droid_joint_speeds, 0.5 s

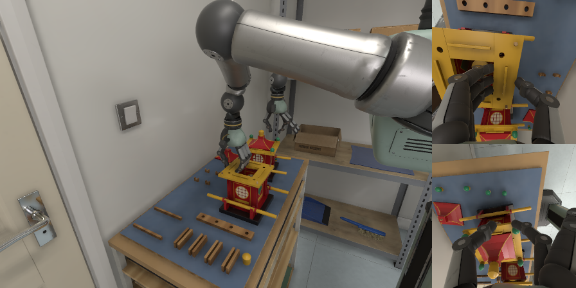R joints 120 59 -125 114 -75 9 -39, 472 -345 192, 1 0 -100, -100 0 -1, 26, tips 0 -23 145, 23 102 129, 0 21 147, -23 103 129. L joints 110 11 -118 97 -64 16 -5, 512 26 168, 0 0 -100, 100 -1 0, 35, tips 0 28 145, 23 -25 147, 0 -25 147, -23 -25 146. Torso joints 789. Base. Camera 188 670 556, 48 -79 -39, -86 -51 -5

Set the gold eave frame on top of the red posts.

[0.00, 0.00, 0.00, 0.00, 0.00, 0.00, 0.00, 0.80, 0.000, 0.000, 0.000, 0.000, 0.000, 0.000, 0.000, 0.000, 0.000, 0.000, 0.000, 0.000, -0.05, -0.02, -0.02, -0.02, 0.02, -0.02, 0.00, 0.84, 0.000, 0.000, 0.000, 0.000, 0.000, 0.000, 0.000, 0.000, 0.000, 0.000, 0.000, 0.000, 0.000, 0.000, 0.000, 0.000]
